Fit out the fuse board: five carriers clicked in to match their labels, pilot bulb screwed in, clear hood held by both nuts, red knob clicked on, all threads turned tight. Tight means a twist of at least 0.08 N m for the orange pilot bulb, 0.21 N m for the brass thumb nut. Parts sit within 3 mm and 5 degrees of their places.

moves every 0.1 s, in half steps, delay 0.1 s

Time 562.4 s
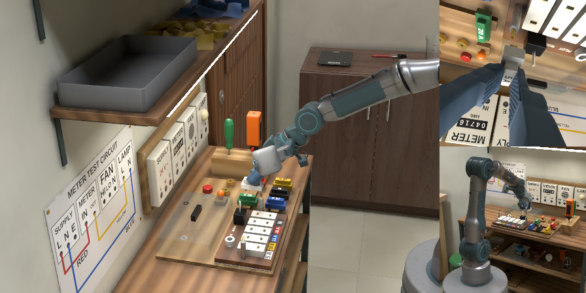C527 R512712604439578513472494404013e634621569

R496518391
R497518390
R497520390496498502500
R496520394
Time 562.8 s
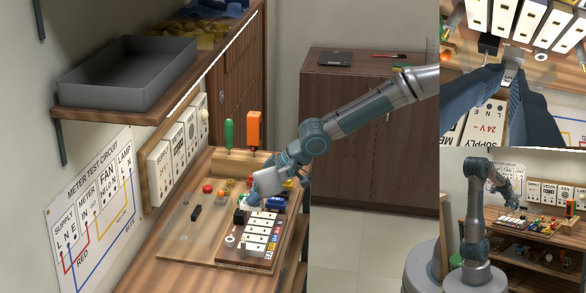C527 R510716580439578511473493404013e634621566

R496522415
R498526439
R501526466
R501522484
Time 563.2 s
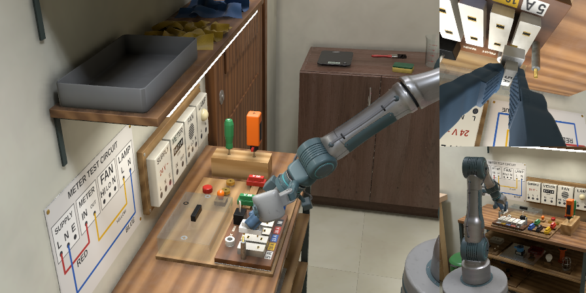C527 R509721562438578510474492404013e631622563

R501514496499500501500
R501508499
hold
hold
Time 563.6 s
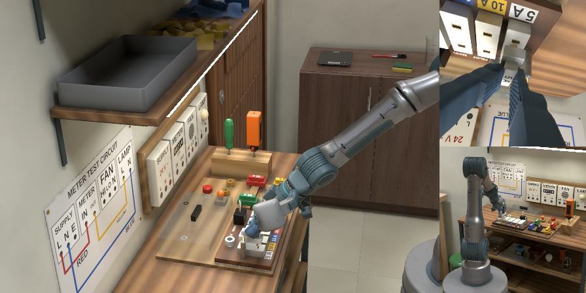C527 R509725560438578509474491404013e629622562

hold
hold
R501496501
R500496503
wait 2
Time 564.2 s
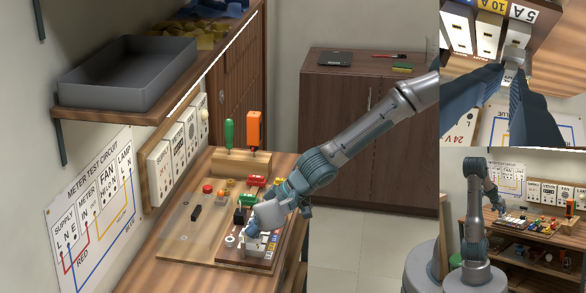C527 R509725560438578509474491404013e629622562

hold
R504500498499498499500
R504502496497498497500
R503502497
R501502499
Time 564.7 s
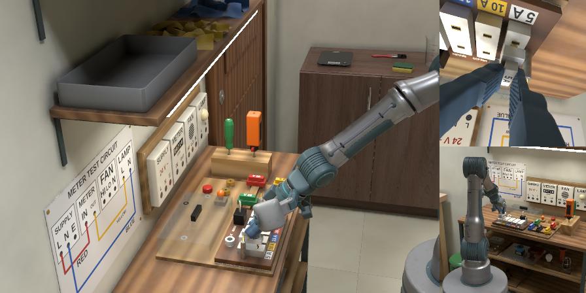C527 R509725560438578508475490404013e628622562

R503504500
R503504500
R501504499
R501504499
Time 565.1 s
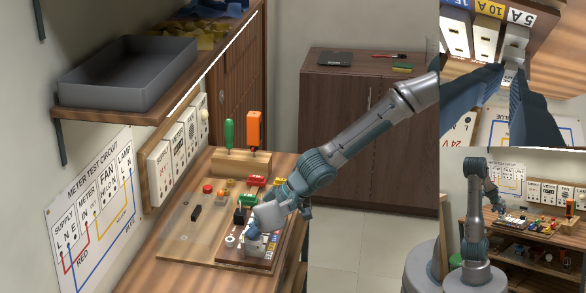C527 R509726559439579508475490404013e628622562

hold
R501500501
hold
hold
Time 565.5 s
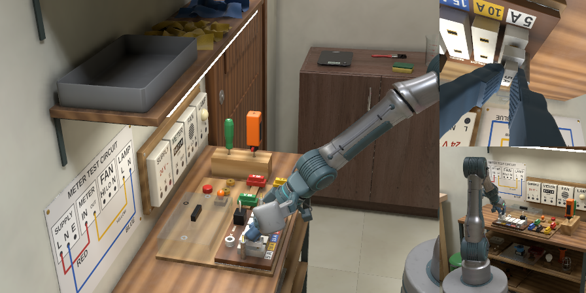C527 R509727559439579508475490404013e627623562

R501508501
R501516501
R501522501
R501524501
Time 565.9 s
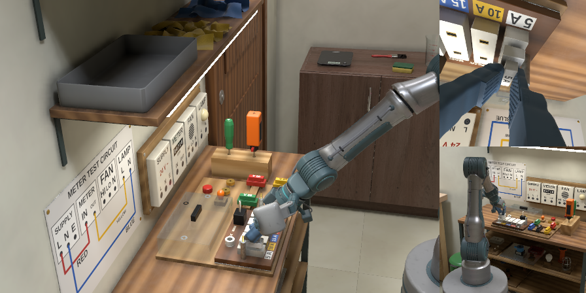C527 R509728559439578508475490404013e627623562

R500524500
hold
R501510501
R501502501
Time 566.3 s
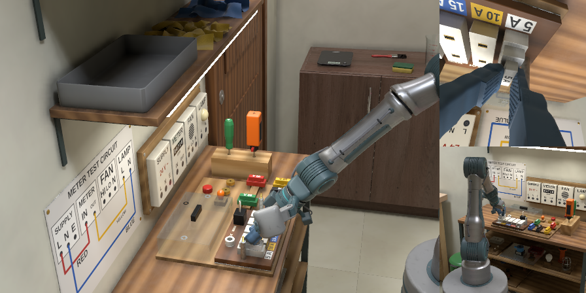C527 R509729559438578508475490404013e625623562

R501498501
R501494501
R501492501
hold
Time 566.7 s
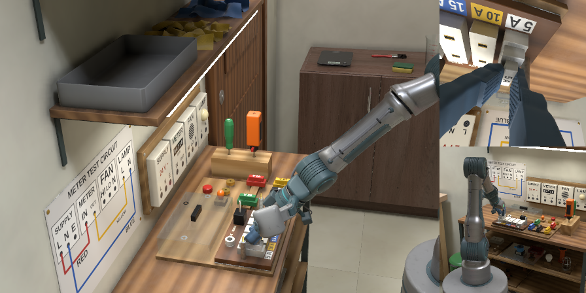C527 R509729559439579508475490404013e626623562

hold
R501494501500500500510
hold
hold
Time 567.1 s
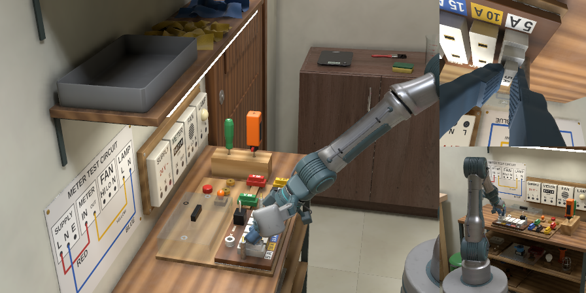C527 R509729559439579508475490404014e626623562

hold
R503494500
R503476500
R504456501
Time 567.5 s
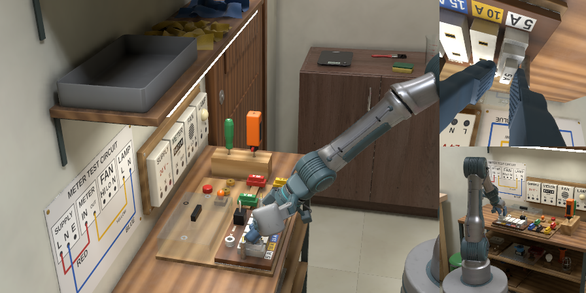C527 R509728559439579508475490404024e626623562

R509452514
R513462533
R525484565501500499500
R535502593
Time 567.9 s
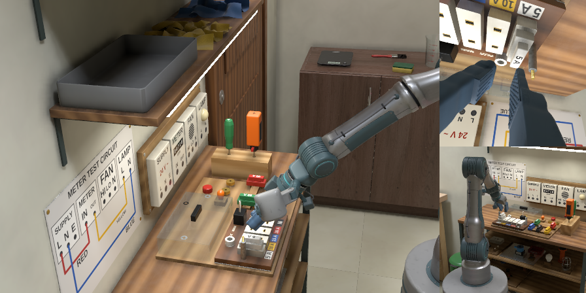C527 R511720564439579508475490404024e632622563

R540512608503500500500
R540512611503502500500
R541512610
R541512610
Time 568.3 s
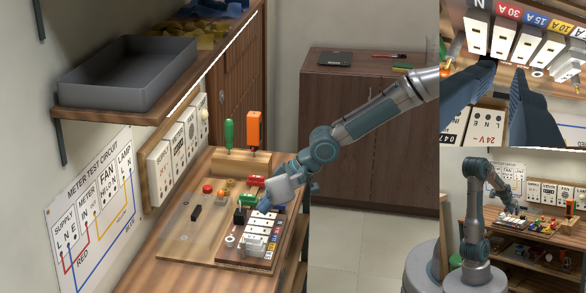C527 R519722585439579509474491404024e637621566

R543510611504500498500
R541512613
R541512613504502498500
R540514611
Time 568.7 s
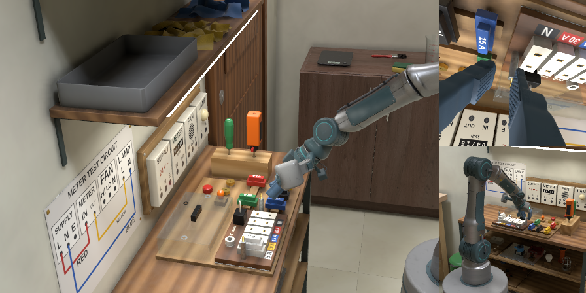C527 R526724605440579510474492404024e638621569

R541514610504502498500
R541514607504502498500
R538512596
R530510581503502500500
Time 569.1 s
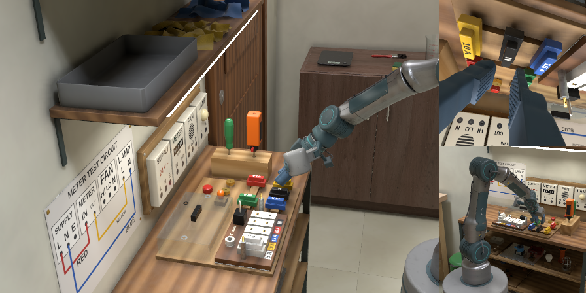C527 R535728630440579512473494404024e636621575

R521506557
R516504533
R509500517
R506498508503502500500
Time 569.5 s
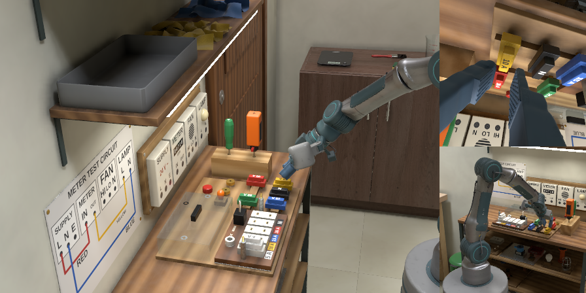C527 R539729641440579512473494404024e634622580

R503498503
hold
hold
hold
hold
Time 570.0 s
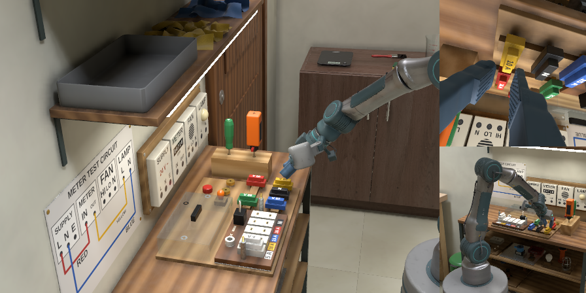C527 R539729642440579514472495404024e634623580

R501498496
hold
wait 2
R490508499
R479518503
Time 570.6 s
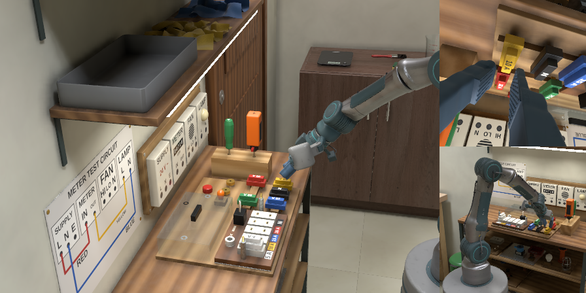C527 R539730641440579514472495404024e634623580

R478526504
R486522504
R496516502
R501508501
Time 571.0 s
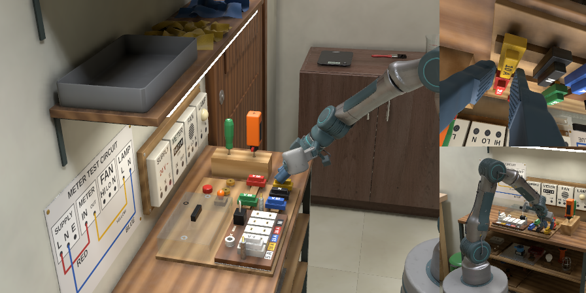C527 R535734642441579514472495404024e629624584

hold
hold
hold
R503500500501500499477
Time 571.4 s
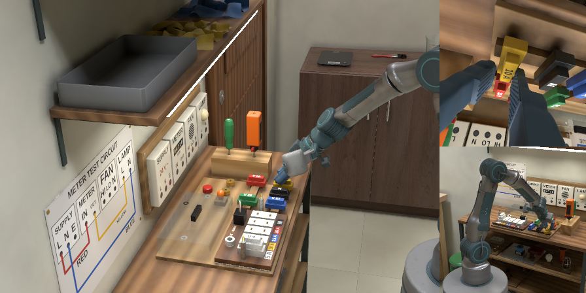C527 R534736643440579514472495404024e628624585

hold
hold
hold
hold
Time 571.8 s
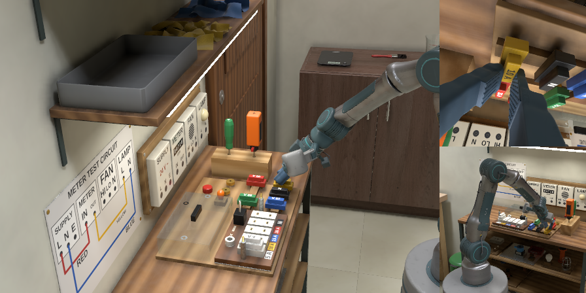C527 R535736643441579514472496404014e628624585

hold
R503488497
R503468497
R498450487500500500500
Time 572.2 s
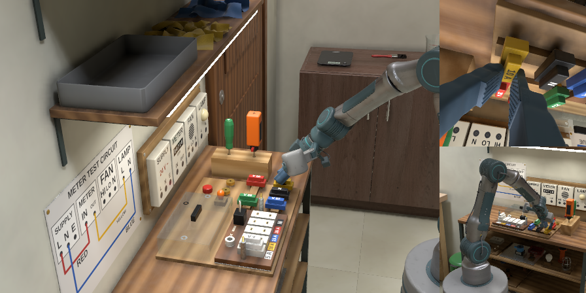C527 R535734643441579514472496404013e628624584

R493442469
R484444446
R476446422499498501500
R471452407
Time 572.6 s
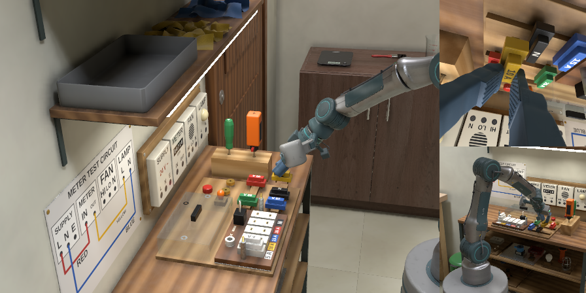C527 R533725637441579514472496404013e634622578

R468456401497498500500
R468458401
R468458401496498502500
R468466398
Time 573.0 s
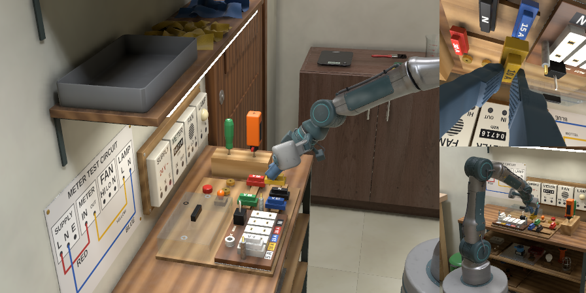C527 R526716618441580513473495404013e639621571

R468480395496498502500
R466500394
R466516397496498502500
R466528397
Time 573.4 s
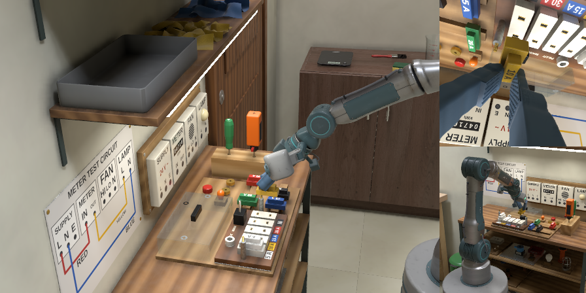C527 R518713595440579511473493404013e640620567

R468534398496498502500
R471532407
R476530422
R484526446
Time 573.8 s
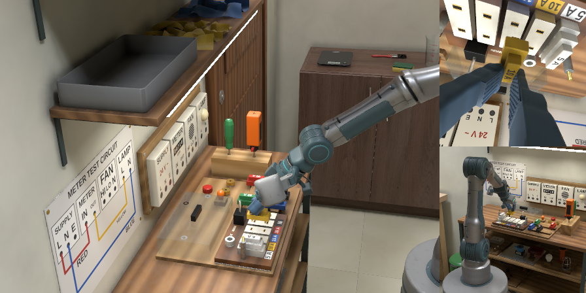C527 R511720575440579510474492404013e634621566

R491524468
R498516485
R501510496499500501500
R503504500
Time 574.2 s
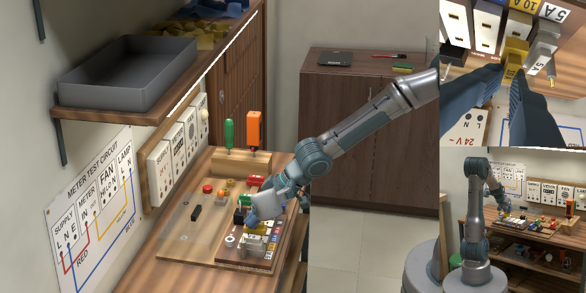C527 R509724569439579509475491404013e629622564

R503500500
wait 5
R501498501
hold
hold
hold
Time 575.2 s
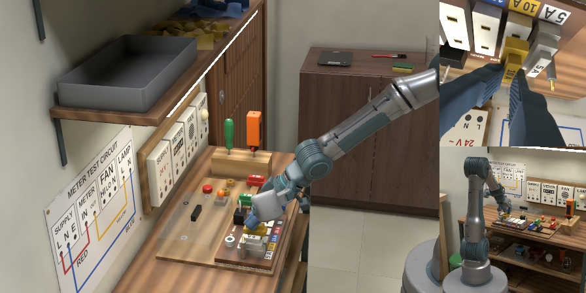C527 R509725569439579509475491404013e628622564

R501500501497498500500
R499504501494498500500
R499506501496498502500
R500506500
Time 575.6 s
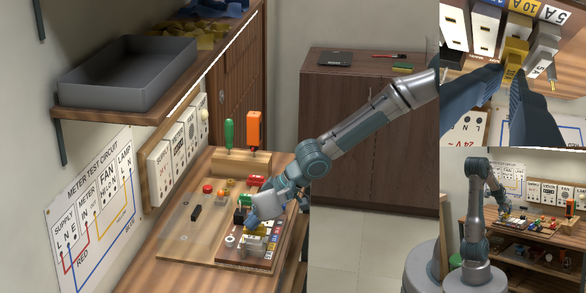C527 R508726569439579506475488404013e628622565

R503504500
R503502500
hold
hold
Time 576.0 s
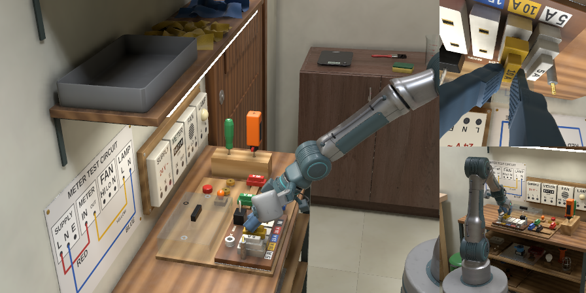C527 R509727569438579506476488404013e627623565

hold
R503510500
R503518500
R503522500
R501524501
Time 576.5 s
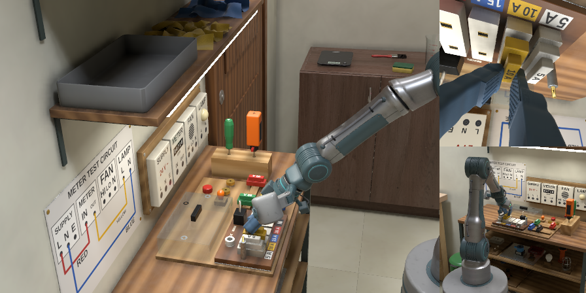C527 R509728569438578506476488404013e626623565

R501524501
R501518501
R501510501
R503502500
R503498500
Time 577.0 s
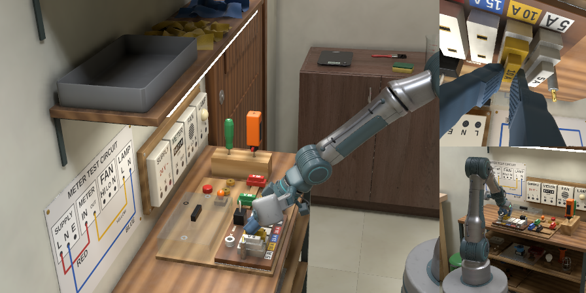C527 R509729569438578506476488404013e625623565

R501494501
R501492501
hold
hold
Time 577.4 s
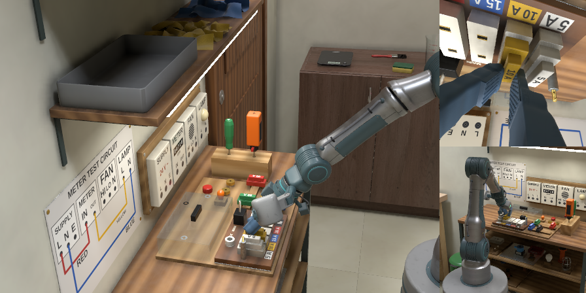C527 R509729569438579506476488404013e626623565

R503492500500500500510
hold
hold
hold
R501496501
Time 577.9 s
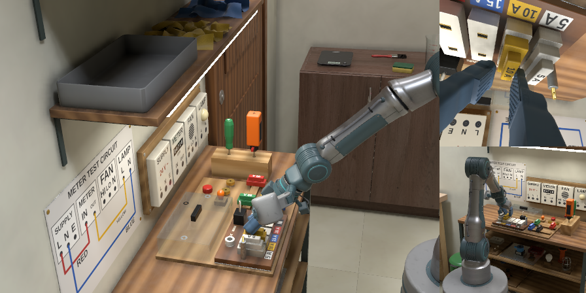C527 R509728569438578506476488404024e626623565

R503478500
R503458503
R509454514
R517466532
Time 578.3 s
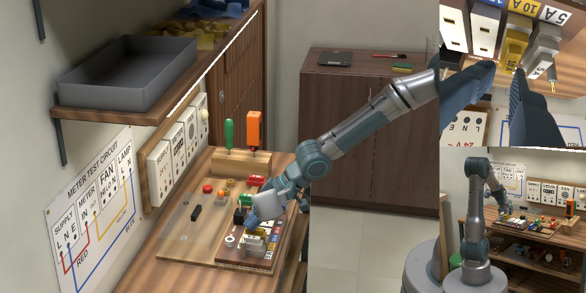C527 R509726569438579506476488404024e629622565

R533490562503502500500
R544504588504502498500
R551512602506502497500
R551514605506502497500
